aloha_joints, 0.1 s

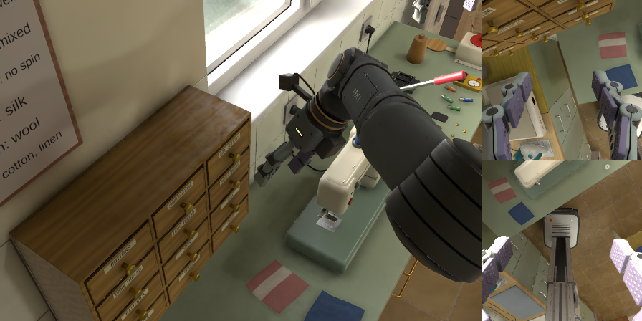R joints 110 -21 7 8 -115 23, 607 9 1469, 0 0 -100, 0 -100 0, 106. L joints -3 131 120 100 -67 -132, 455 420 1349, 23 34 -91, 28 -92 -28, 70. Torso joints 945. Camera -49 699 1974, 64 -26 -72, -38 -93 0
[-0.045, 2.286, 2.094, 1.737, -1.161, -2.300, 0.66, 1.915, -0.368, 0.120, 0.134, -2.011, 0.405, 1.00, 0.945]

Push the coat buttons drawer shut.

[-0.035, 2.276, 2.100, 1.732, -1.173, -2.299, 1.00, 1.913, -0.368, 0.126, 0.133, -2.013, 0.406, 1.00, 0.945]
